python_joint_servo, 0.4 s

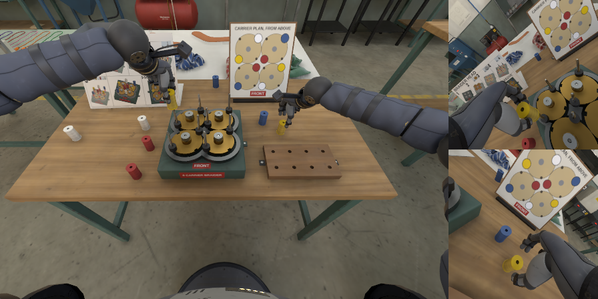R joints 80 43 -90 83 57 -54 48, 671 -238 76, 0 0 -100, 100 4 0, 54, tips 15 12 124, 23 81 125, 7 81 125, -10 40 66, -21 39 60. L joints 96 42 -88 99 63 -76 63, 616 171 223, 0 -1 -100, -100 -5 0, 25, tips 14 -25 124, 24 -65 126, 6 -64 125, -10 -43 56, -22 -42 51. Torso joints 685. Base. Head 0 52. Camera 126 0 570, 62 0 -78, 0 -100 0
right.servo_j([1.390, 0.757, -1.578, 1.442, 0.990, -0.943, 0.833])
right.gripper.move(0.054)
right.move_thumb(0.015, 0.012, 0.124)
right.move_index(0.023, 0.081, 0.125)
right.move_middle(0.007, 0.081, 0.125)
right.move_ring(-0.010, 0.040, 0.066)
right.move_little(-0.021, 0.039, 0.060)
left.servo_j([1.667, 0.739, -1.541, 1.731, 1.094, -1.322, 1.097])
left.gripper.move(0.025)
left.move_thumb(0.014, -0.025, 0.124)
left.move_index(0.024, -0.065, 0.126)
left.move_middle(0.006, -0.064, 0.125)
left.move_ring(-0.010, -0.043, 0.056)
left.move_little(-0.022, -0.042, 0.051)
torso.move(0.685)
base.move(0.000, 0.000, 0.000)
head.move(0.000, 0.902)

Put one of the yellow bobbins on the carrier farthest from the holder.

right.move_thumb(0.015, 0.011, 0.124)
right.move_little(-0.021, 0.039, 0.059)
left.servo_j([1.617, 0.754, -1.551, 1.747, 1.045, -1.277, 1.123])
left.gripper.move(0.010)
left.move_thumb(0.017, -0.051, 0.116)
left.move_index(0.021, -0.050, 0.121)
left.move_middle(0.006, -0.054, 0.121)
left.move_little(-0.021, -0.041, 0.051)
base.move(0.000, 0.000, 0.001)
